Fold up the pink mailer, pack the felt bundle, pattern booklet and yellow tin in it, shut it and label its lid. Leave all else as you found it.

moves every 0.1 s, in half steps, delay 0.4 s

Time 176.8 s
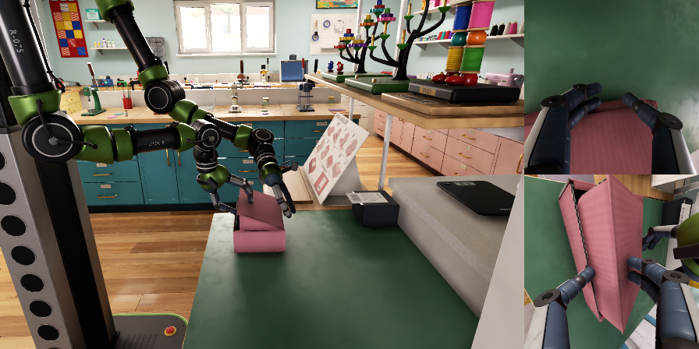C520 R482602464563577507577436501051t500465645i512533647m488533647e390536411 L518605461541585466486469406031t500525646i512476647m488476646e420528512

R489534499t500503500 L560416533572546460500
R491538500i500498500m500496500 L558418532573546458500
R494536499 L560418533573546458500
R496532498i500498500m500496500 L560420533573546458500
R498526499 L561418534573546458500
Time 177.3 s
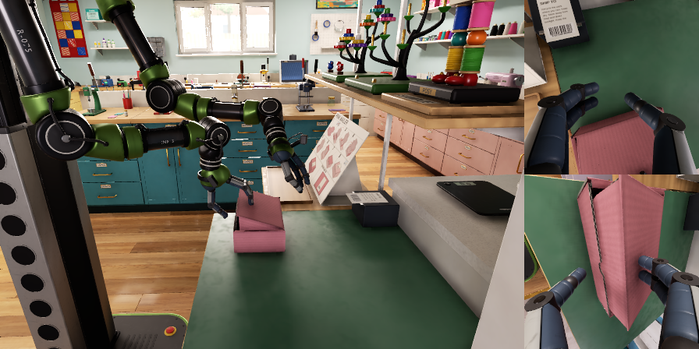C520 R479605464550586505586450501073t500455645i512545646m488546646e394536414 L528587468551585484464503407036t500527646i512474647m488474646e422528511

Rm500496500 L559420534572546460500
R497486496i500498501 L559420534572546460500
R500450491501504503500m500496501 L559420534573546458500
R508420484512522513500i500499501m500497501 L558422536573546458500
R517402480523544525500i500501500m500501500 L554424534569544461500
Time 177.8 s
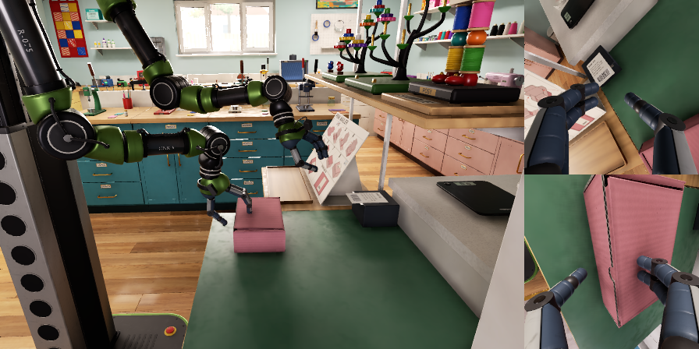C520 R478611464550586504586450502071t500456645i512543646m488544646e395536415 L541571475571570503447556436036t500527646i512474647m488474646e426525508

R526396475532562534500 L539442524550532472500
R532392472536572540500 L522466514531518484500
R537392467537574541500 L508488506513506493500
R542390465539574542500m500501500
R544392462539574542500
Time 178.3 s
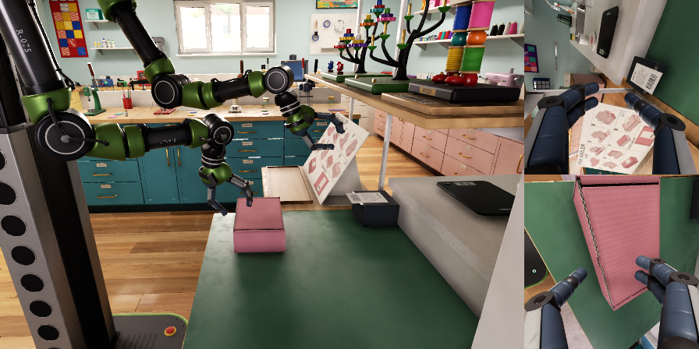C520 R480600462544590504589457487069t500456645i512542647m488541647e395536414 L553555482589546506455589488036t500527646i512474647m488474646e429524505

R548392459537574541500
R549392456537574541500
R553392453537574541500
R555394449538576544500
R557394446538576544500
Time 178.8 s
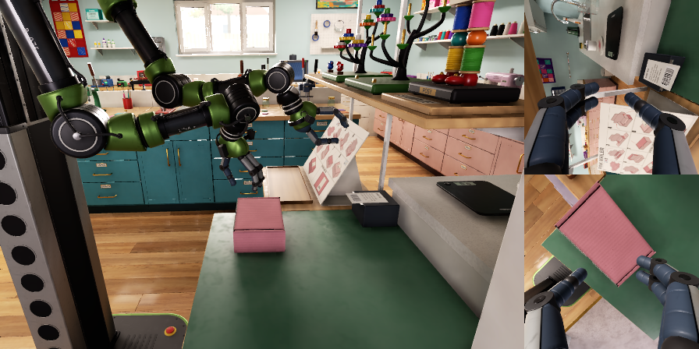C520 R487580455521597512577491437070t500456645i512543647m488543646e405534415 L555552483591541505459591498036t500527646i512474647m488474646e429523505

R557396441538576544500
R555402440536570539500
R539428455526552529500
hold
hold
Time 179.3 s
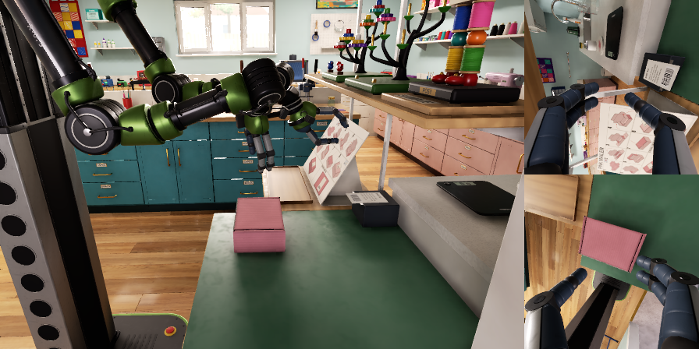C520 R498559446503595531533528410070t500456645i512543647m488543647e416531410 L555552483591541505459591498036t500527646i512474647m488474646e429523505

R500494500502504501500
hold
L497498501
hold
R497506501 L498504499
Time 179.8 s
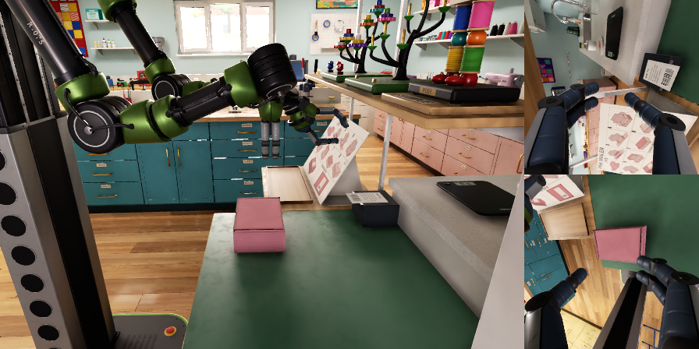C520 R504548439499590544502544410070t500456645i512543647m488543647e422529406 L555552483591541505459591498036t500527646i512474647m488474646e429524505

R497518501e504516500 L497516501e503516499
R497532501e504532500 L497532501e503532499
R497548501e504548500 L497548501e503548499
R497560501e503554499 L497560501e503554499
R499564502e502556501 L499564502e503556499
R497566501e502556501 L497564501e503556499
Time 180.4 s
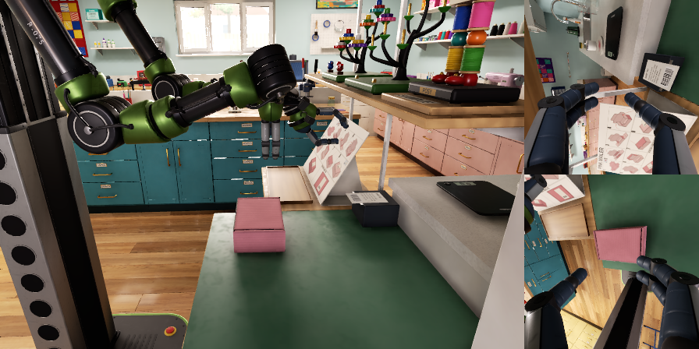C520 R504549440499590544502544410070t500456645i512543647m488543647e421529406 L555553483591541505459591498036t500527646i512474647m488474646e429524505

R497558501e503556499 L497558501e503556499
R497556501e504556500 L497554501e503556499
R497554501e504556500 L497554501e504556500
R497556501e504556500 L497554501e504556500
R497556501e504556500 L499556502e504556500
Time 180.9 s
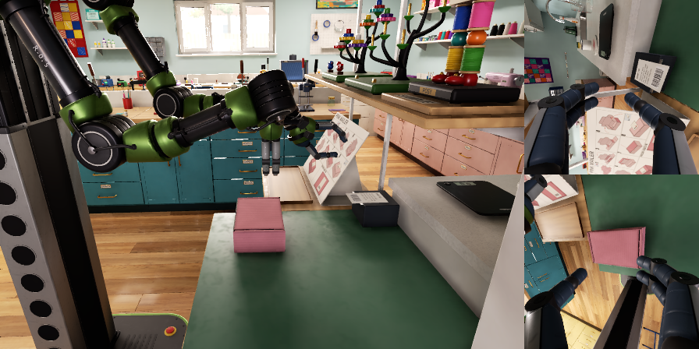C520 R504560440499590544502544410070t500456645i512543647m488543647e421540406 L555565483591541505459591498036t500527646i512474647m488474646e429534505

R497558501e504556500 L497558501e503556499
R497556501e504556500 L497556501e503556499
R497558501e504556500 L497556501e503556499
R497556501e504556500 L497554501e503556499
R497556501e504556500 L497554501e504556500
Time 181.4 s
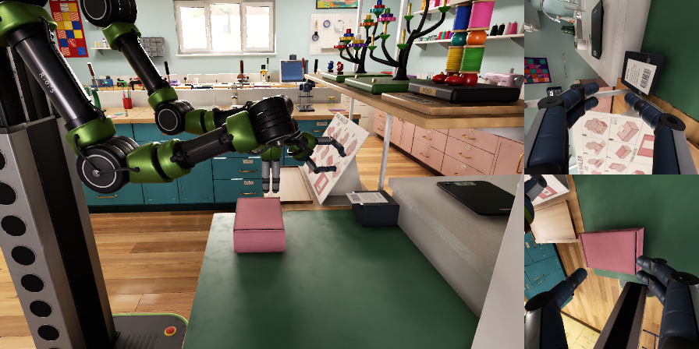C520 R504571440499590544502544410070t500456645i512543647m488543647e421551406 L555576483591541505459591498036t500527646i512474647m488474646e429545505

R497550501e504556500 L499550502e504556500
R497538501e507552499 L499538502e505552498
R499522502 L500524500
L498510499
hold
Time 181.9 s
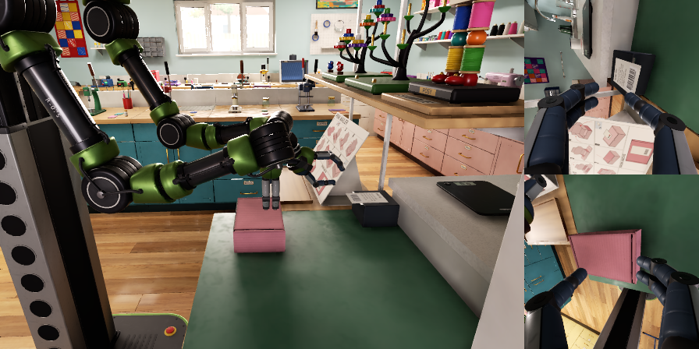C520 R504583440499590544502544410070t500456645i512543647m488543647e421562406 L555587483591541505459591498036t500527646i512474647m488474646e429557505

R497500501
hold
hold
hold
Rt500507500i500493500m500493500 L504530506500500487500
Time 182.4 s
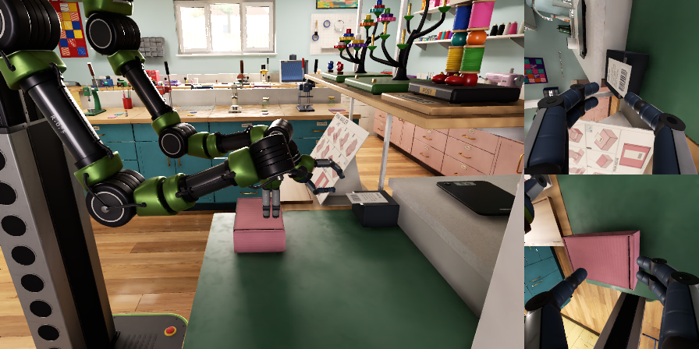C520 R504588440499590544502544410070t500456645i512543647m488543647e422569406 L555592483591541505459591498036t500527646i512474647m488474646e429563505

Rt500512500i500488500m500488500 L512558513501500476500
Rt500512500i500488500m500488500 L521582515502500465500
Rt500512500i500488500m500488500 L531580514503500463500
Rt500512500i500488500m500488500 L542564510502502470500
Rt500512500i500487500m500488500 L549544505500502478500
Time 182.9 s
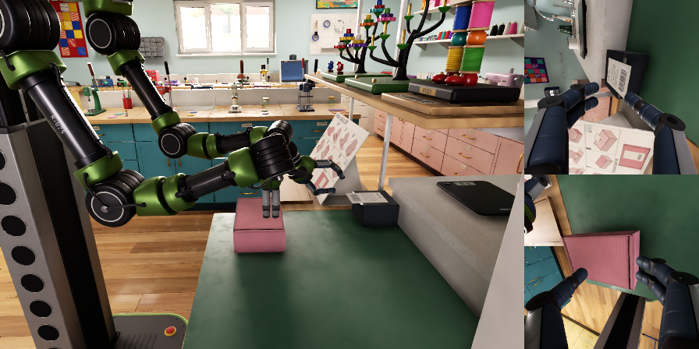C520 R504588440499590544502544410065t500459645i512540647m488540647e422569406 L556594483592538505462592498036t500527646i512474647m488474646e429564505

Rt500503499i500497499m500498499 L548524502
Rt500511496i500491497m500491497 L541512503
Rt500502500i500499500m500499500 L525504504
Rt500510498i500491499m500492499
Rt500515495i500487496m500488497
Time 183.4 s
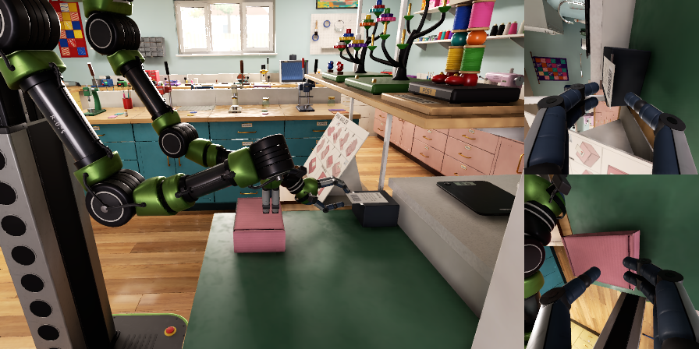C520 R504588440499590544502544410028t500477645i512522647m488523647e422569406 L563607485598519505481598499036t500527646i512474647m488474646e429563506

Rt500499501i500500501m500501501
Rt500504499i500496499m500496499
Rt500490504i500507503m500505503 L498498499
hold
hold
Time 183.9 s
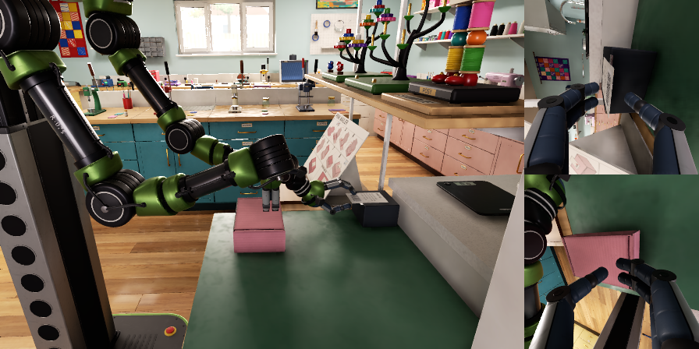C520 R504588440499590544502544410006t500490642i512512644m488513644e422569406 L568608486598518505482598499036t500527646i512474647m488474646e435560505

L500498500
Rm500501500
hold
hold
Lt500495500i500504500m500504500
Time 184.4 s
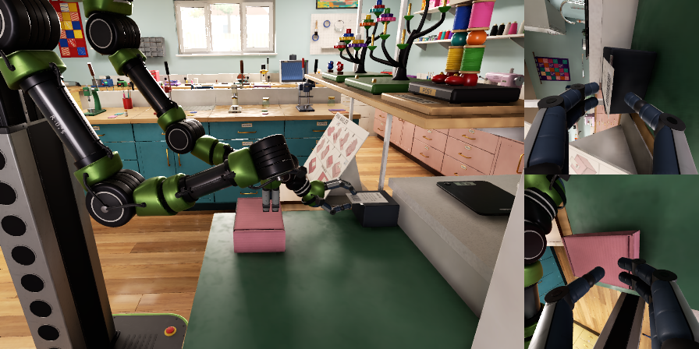C520 R504588440499590544502544410019t500481645i512517647m488517647e422569406 L568608485598518505482598499036t500527646i512474647m488474646e435560505

Li500505500m500505500
Lt500495500i500505500
Lt500495500i500505500m500505500
Lt500495500i500505500m500505500
Lt500495500i500505500
Lt500495500i500505500m500505500
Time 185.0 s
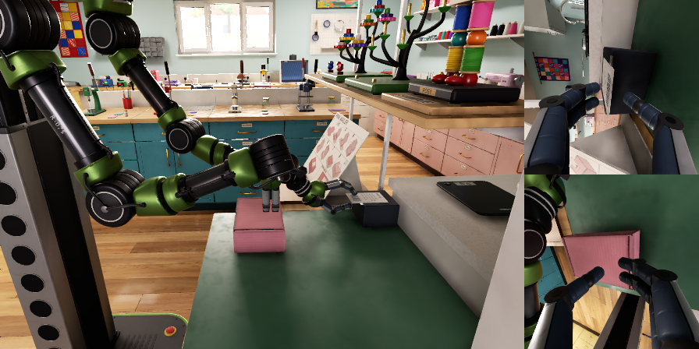C520 R504588440499590544502544410020t500481645i512518647m488518647e422569406 L568608485598518505482598499030t500524646i512477647m488476646e435559505

Lt500495500i500505500m500505500
Lt500495500i500505500m500505500
Lt500495500i500505500m500505500
Lt500495500i500505500m500505500
Lt500495500i500505500m500505500
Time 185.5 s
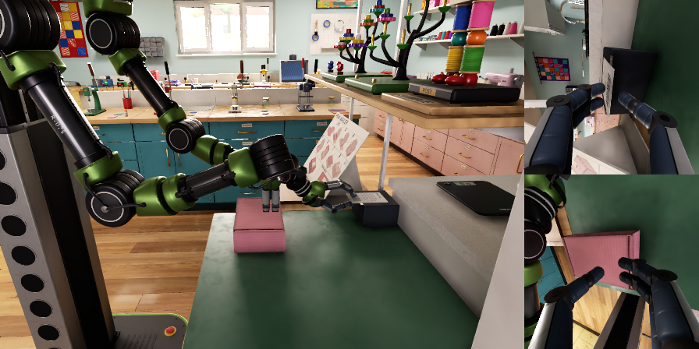C520 R504588440499590544502544410020t500481645i512518647m488518647e422569406 L568608485598518505482598499017t500517646i512483647m488482646e435559505

Lt500495500i500505500m500505500
Lt500495500i500501500m500505500
Lt500499499i500502499m500501499
Lt500496498i500505498m500503498
Lt500493495i500508496m500507496
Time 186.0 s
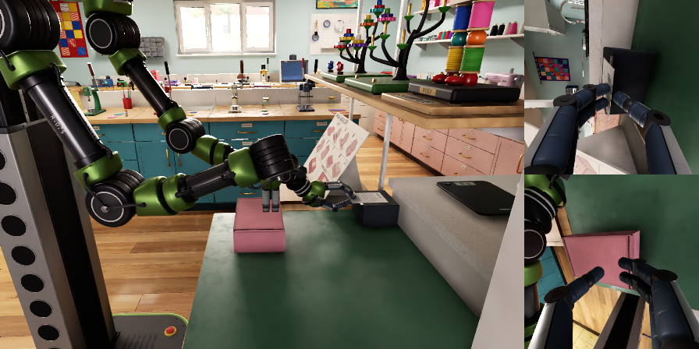C520 R504588440499590544502544410020t500481645i512518647m488518647e422569406 L568608485598518505482598499003t500510646i512490647m488489647e435559505

L497500501t500491495i500509496m500508496
Li500509496
Lt500493497i500509496m500508497
hold
hold
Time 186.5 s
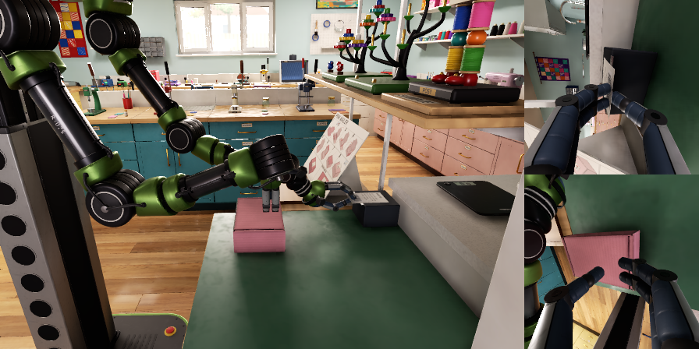C520 R504588440499590544502544410020t500481645i512518647m488518647e422569406 L569608485598518505482598499000t500505644i512491647m488491646e435559505

L493492501
L489484499501500503500
L482472500
L469462500
L451452500501500498500
L437442497499500493500
L412436496500500491500
L387434492499500488500
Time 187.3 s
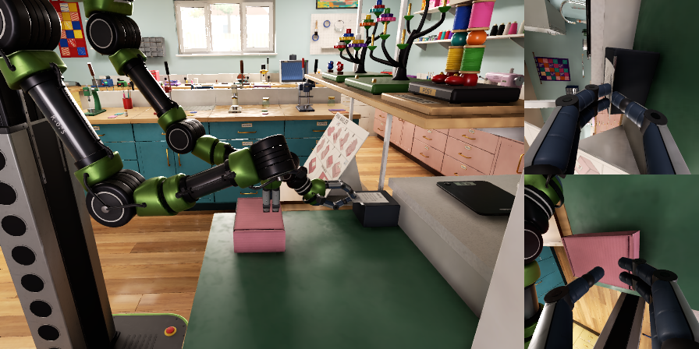C520 R504588440499590544502544410020t500481645i512518647m488518647e422569406 L568606485598518505482598499000t500505644i512492646m488492646e435560505

L370450481501500489500
L362470468
L361490456
L363498451499502497500
L364502449
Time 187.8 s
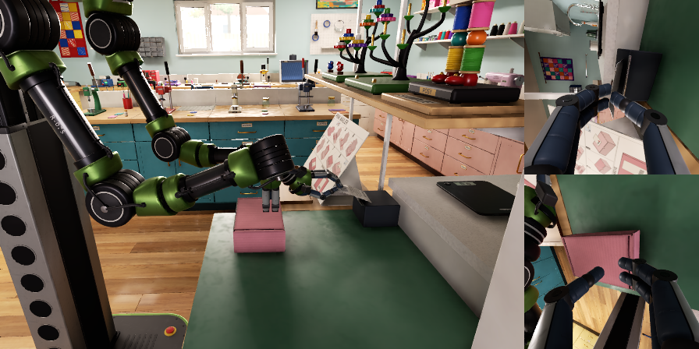C520 R504588440499590544502544410020t500481645i512518647m488518647e422569406 L555596485599516505484599499000t500505644i512493646m488492646e420568508

L364502449
L363502448
L363502448501502498500
L364502449
L366502450
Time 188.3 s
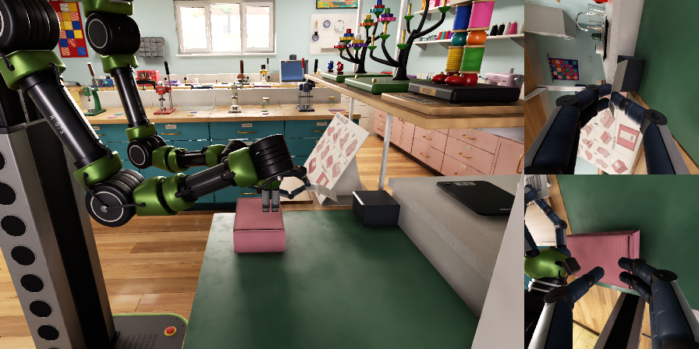C520 R504588440499590544502544410020t500481645i512518647m488518647e422569406 L528593477599513504487599499000t500505644i512493646m488492646e398575512

L370502452500502500500
L381502455
L409502467
L441500479
L470500489
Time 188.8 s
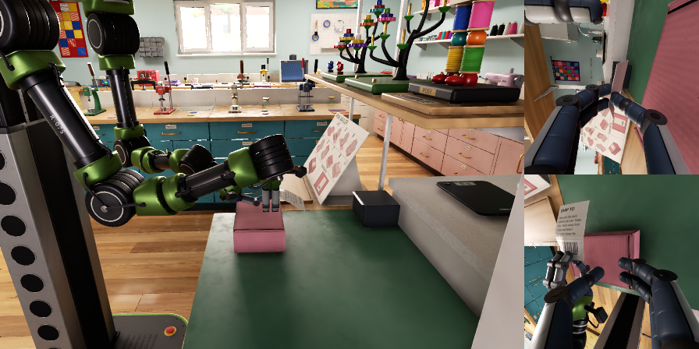C520 R504588440499590544502544410020t500481645i512518647m488518647e422569406 L502593466599512503488599500000t500505644i512493646m488492646e383576520

L487500495t500496499i500504499m500505498
hold
hold
Lt500496498
hold
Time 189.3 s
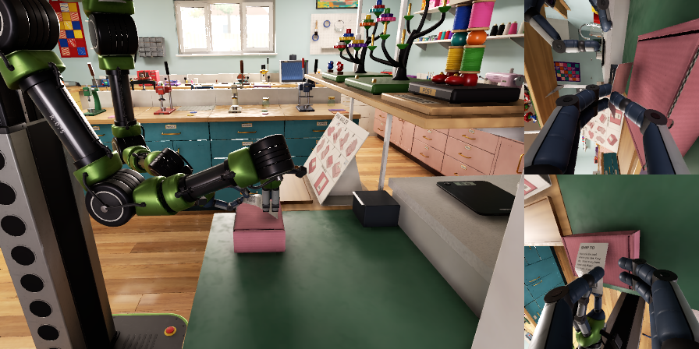C520 R504588440499590544502544410020t500481645i512518647m488518647e422569406 L485594460599512503488599500000t500505644i512493646m488492646e378576525

hold
hold
hold
L499500502
hold
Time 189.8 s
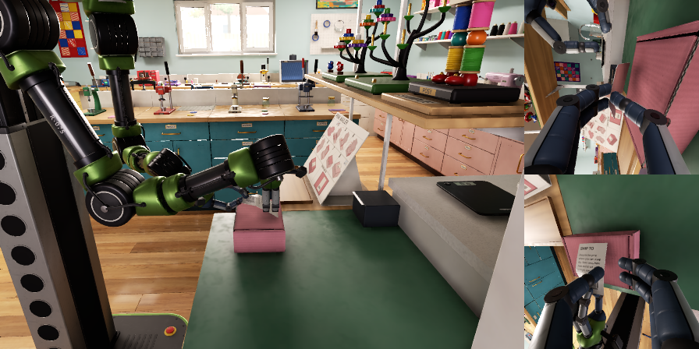C520 R504588440499590544502544410020t500481645i512518647m488518647e422569406 L485594459599512503488599500000t500505644i512493646m488492646e378576526

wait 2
R501512530 L495522502500500509500
R503528560 L493542501499500520500
R506542586 L491552500499500529500
R506548595500498500500 L493546501499500533500
R503552596 L496534500499500538500
R498554589 L497524501499500538500
R494550564500500500500 L498512499499500529500
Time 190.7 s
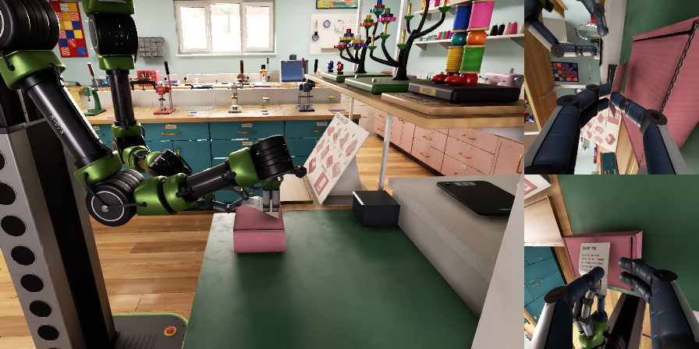C520 R504589443499590544502544410020t500481645i512518647m488518647e422569407 L484597460599516503484599500000t500505644i512493646m488492646e378576525

R494542535
R495536513 Lt500495498i500506497m500507497
R495532504 Lm500508497
R486524502 Lt500494497i500508497m500509496
R478514500
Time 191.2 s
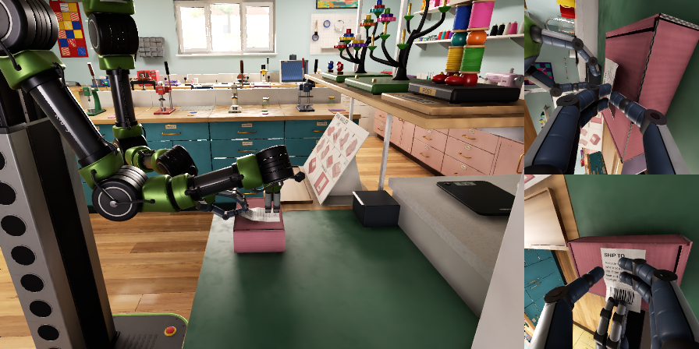C520 R505600460498590544503544410020t500481645i512518647m488518647e421569412 L484604460593538502462593499000t500505644i512493646m488492646e381576522

R468512502
R464510500i500504502m500505502
R470514501i500506502m500506502
R478520500i500507502m500508502
Ri500508503m500509503
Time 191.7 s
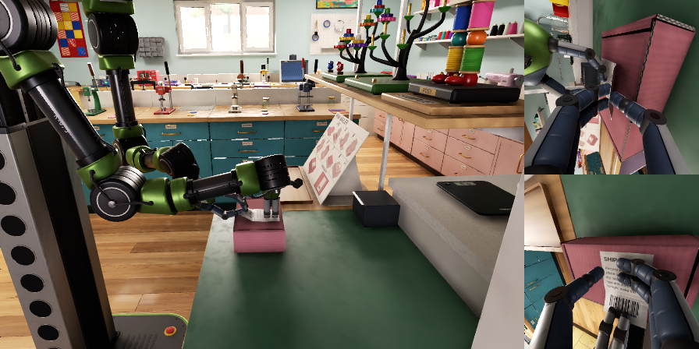C520 R504605462499590544503544410016t500481645i512515645m488514645e419570412 L484604460591541502459591499000t500505644i512492647m488492646e381576521

Ri500510503m500511504
Ri500512504m500513505
Ri500513504m500514505
Ri500514505m500516506
Ri500515505m500517506
